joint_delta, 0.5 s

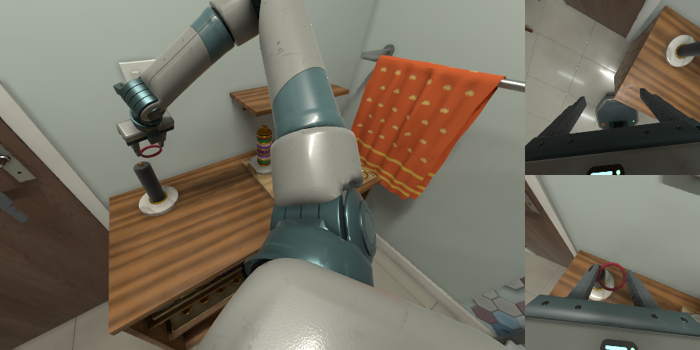R joints -33 134 20 120 65 -49 -85, 652 -422 251, 60 -22 -77, -34 -94 1, 65. L joints 100 10 -77 84 -81 106 -104, 602 -26 305, 0 0 -100, 0 -100 0, 128. Torso joints 631. Base. Head -66 41. Camera 89 -79 604, 30 -69 -66, -92 -40 0

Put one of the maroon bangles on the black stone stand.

R427503539470452562458495 L501500501501501500501500 B500500500
